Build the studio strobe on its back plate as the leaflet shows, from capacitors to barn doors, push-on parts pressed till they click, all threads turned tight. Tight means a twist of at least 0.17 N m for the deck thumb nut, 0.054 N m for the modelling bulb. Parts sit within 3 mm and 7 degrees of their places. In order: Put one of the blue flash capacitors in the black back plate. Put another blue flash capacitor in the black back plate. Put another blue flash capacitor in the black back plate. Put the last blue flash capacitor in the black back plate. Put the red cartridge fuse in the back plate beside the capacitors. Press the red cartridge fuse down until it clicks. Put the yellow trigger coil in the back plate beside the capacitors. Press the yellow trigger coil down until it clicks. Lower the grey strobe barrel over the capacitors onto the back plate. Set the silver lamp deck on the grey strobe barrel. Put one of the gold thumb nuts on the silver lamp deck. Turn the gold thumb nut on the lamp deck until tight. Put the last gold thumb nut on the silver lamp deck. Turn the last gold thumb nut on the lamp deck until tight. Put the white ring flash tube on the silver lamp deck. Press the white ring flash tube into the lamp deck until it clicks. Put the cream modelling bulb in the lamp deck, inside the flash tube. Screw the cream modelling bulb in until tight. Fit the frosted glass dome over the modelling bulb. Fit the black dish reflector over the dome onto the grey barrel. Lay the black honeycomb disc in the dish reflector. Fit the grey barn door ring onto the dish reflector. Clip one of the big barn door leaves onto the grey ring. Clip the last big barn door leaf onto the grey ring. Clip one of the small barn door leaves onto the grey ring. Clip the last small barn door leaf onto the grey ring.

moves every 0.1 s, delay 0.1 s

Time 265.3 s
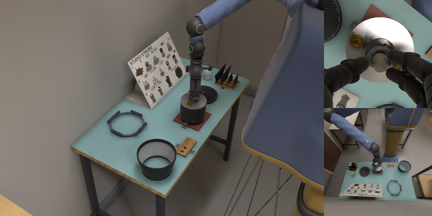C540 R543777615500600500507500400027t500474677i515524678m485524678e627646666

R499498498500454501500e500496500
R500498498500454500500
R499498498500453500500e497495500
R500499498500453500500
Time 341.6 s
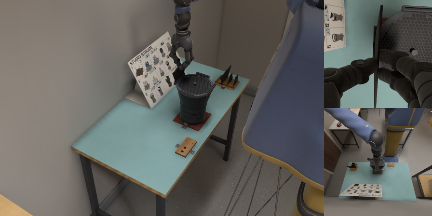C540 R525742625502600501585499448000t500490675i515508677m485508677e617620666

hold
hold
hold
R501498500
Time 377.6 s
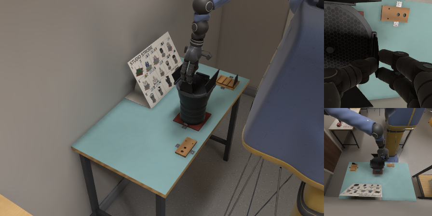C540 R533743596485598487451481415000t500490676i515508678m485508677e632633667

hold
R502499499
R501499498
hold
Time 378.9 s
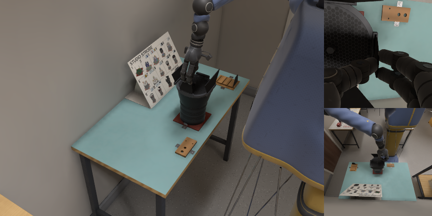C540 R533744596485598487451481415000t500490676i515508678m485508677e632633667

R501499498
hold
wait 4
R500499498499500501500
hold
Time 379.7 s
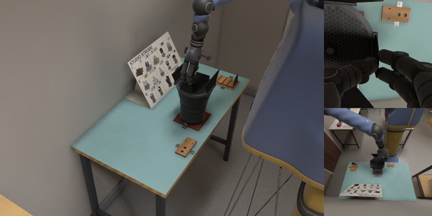C540 R533744596484598486451480415000t500490676i515508678m485508677e632633667

R501499500
R502499500
hold
R502500499
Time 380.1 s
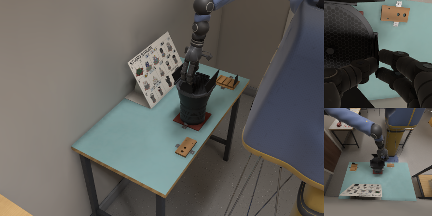C540 R534744597484598485451479415000t500490676i515508678m485508677e634634668

R502500498
R502500496
R500501495502500498500
R498500496503500496500
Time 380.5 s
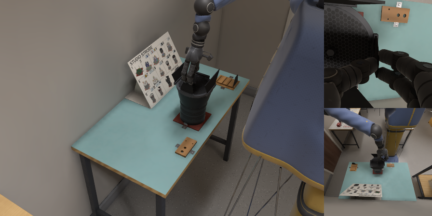C540 R534745596484598485451479415000t500490676i515508678m485508677e634634668

R495500496503500493500
R494500497502500492500
R495499497501500495500
hold
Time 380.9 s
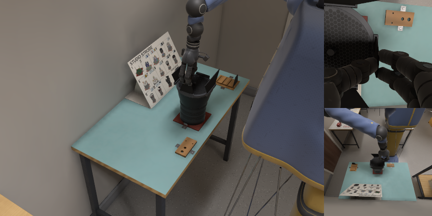C540 R532746595493599489449487415000t500490676i515508678m485508677e622633667

R501498499m500476487
hold
hold
R499502498501500499500
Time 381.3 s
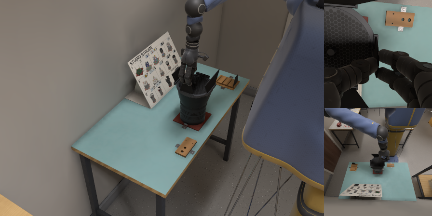C540 R532746595494599489449488415000t500490676i515508678m485508677e621632667

R499504497502500499500
R499505497503500499500
R500505498503500499500
hold
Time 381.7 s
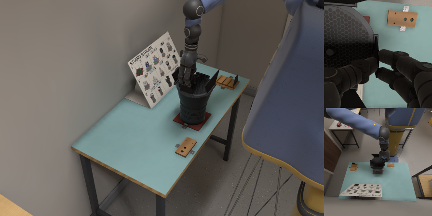C540 R532747595495600492449491414000t500490676i515508678m485508677e617633666

hold
R501504499
hold
hold
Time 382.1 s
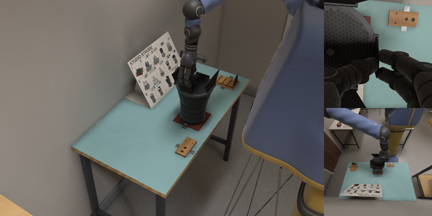C540 R532747595496600493449492414000t500490676i515508678m485508677e616633666

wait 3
R500501499t500515493i500487494m500487494
R500498499t500499500i500499500m500499500
R500497499t500499500i500501500m500501500
R500494499t500498500i500502500m500502500
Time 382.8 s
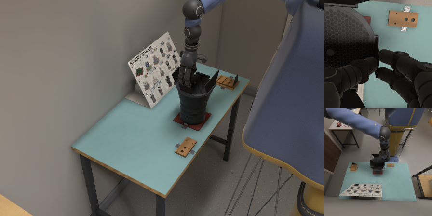C540 R532747595496600493449492414000t500488676i515509678m485509678e616633666

R500483499t500497499i500503499m500503499
R501472499500499500500t500497499i500503499m500503499e504471500
R506468504500495500500i500505500m500504500e511466500
R513472511500490499500t500498501e523478502
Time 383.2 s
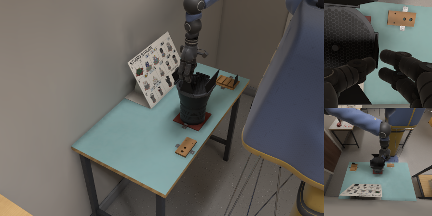C540 R532739596495600493451492413005t500485675i515513678m485512677e617627666

R524490525500486499500e540496504
R533508538500483500500t500499501m500502500e554507504
R539517542500482500500e558512502
R540517543500482500500t500499500m500501500e557511499
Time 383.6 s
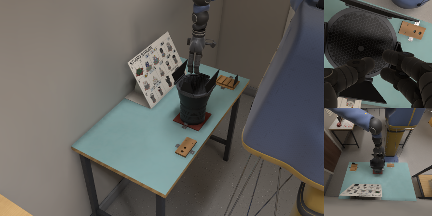C540 R542736606497600492468492406010t500483676i515516678m485515678e633622667

R538517541500483500500e554511497
R538517541501483500500e551510495
R538516541501482500500
R538516541501483500500
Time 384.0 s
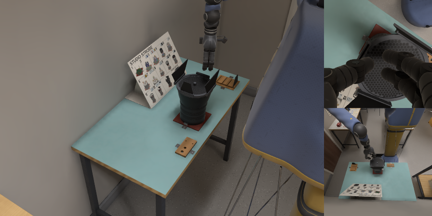C540 R561745629499600491498491400011t500483676i515516678m485516678e657627666

R535515538501484500500
R531513534502485500500
R531513534502486500500
R534514538501485500500
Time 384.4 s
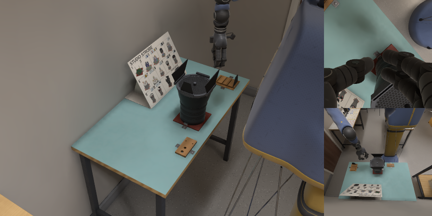C540 R574752644501600491520491402011t500482676i515516678m485516678e675630663

R537515541501483500500
R539516542501482500500
R539517543501482500500
R538516542502483500500
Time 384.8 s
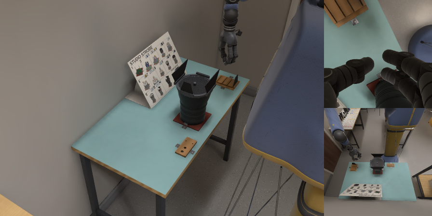C540 R593760665503600492547491412011t500482676i515516678m485516678e688633659

R538516542502483500500
R538517541501482500500
R533523537501481500500
R524536527501480500500
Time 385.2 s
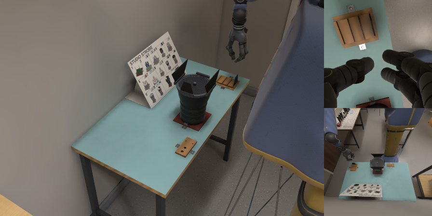C540 R607768683505600493567491426011t500482676i515516678m485516678e696635655

R514545515502482500500
R506547506502488500500e479506509
R501540500502494501500
R498527498501497501500
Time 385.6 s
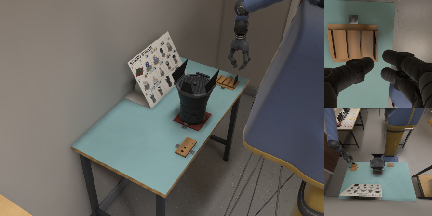C540 R615789692507600495584491446011t500482676i515516678m485516678e690637658

R500516496
R500506497
hold
hold
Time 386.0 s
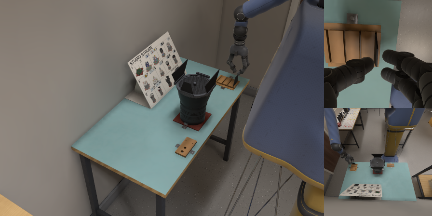C540 R615796691506600495585492447011t500482676i515516678m485516678e686639659

hold
hold
hold
R499498499
hold
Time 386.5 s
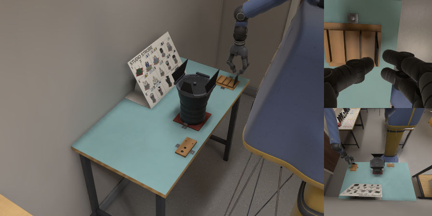C540 R615796691506600495585492447011t500482676i515516678m485516678e686639659

hold
hold
R501508498501500500500
R502518498
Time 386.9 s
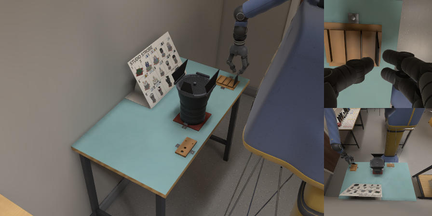C540 R614796691506600495584492447011t500482676i515516678m485516678e686639659

R502519499501499500500
R501514499
R500506498
R500501498
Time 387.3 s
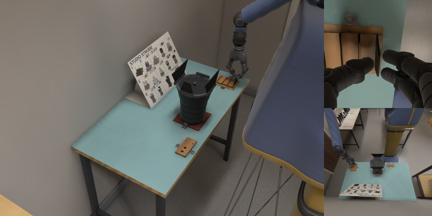C540 R615804691507600496585492448011t500482676i515516678m485516678e682642660

hold
hold
Rt500503500i500496500m500497500
Rt500504500i500495500m500496500
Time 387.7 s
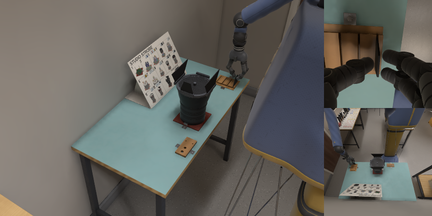C540 R615805691506600496585493448011t500482676i515516678m485516678e682642660

Rt500504500i500495500
Rt500504500i500495500m500496500
Rt500504500i500495500m500496500
Rt500504501m500496501
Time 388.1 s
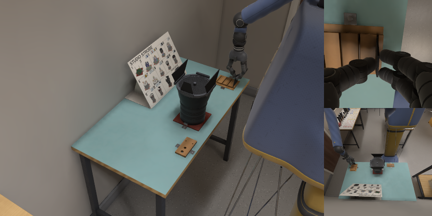C540 R615805691506600496585493448002t500487676i515511678m485511678e681642660

Rt500501500i500499499m500501500
Rt500511494i500490495m500492496
Rt500522487i500481490m500483491
Rt500530482i500475487m500476488
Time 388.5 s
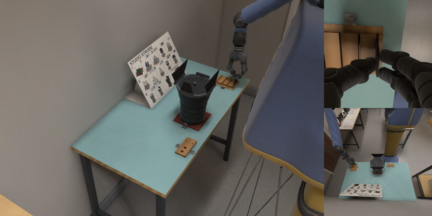C540 R615805691506600496585493448000t500489676i515509678m485510678e682642660

hold
hold
hold
R500485498
R499472497500501501500
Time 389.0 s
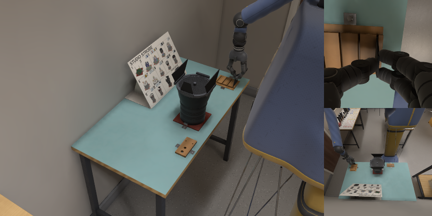C540 R615805691506600496585493448000t500490675i515509678m485509677e681642660

R495463493501505501500
R488459487501510500500
R478461478501517500500
R468465471502523500500
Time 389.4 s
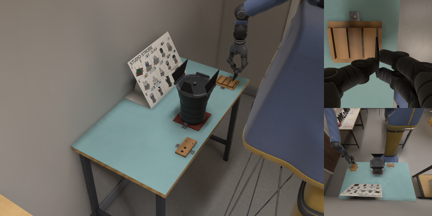C540 R612790688505600497581494441000t500490675i515509678m485509677e690638658

R464468466502526500500
R463469465502527500500
R464469465502527500500e481494508
R463469465502527500500
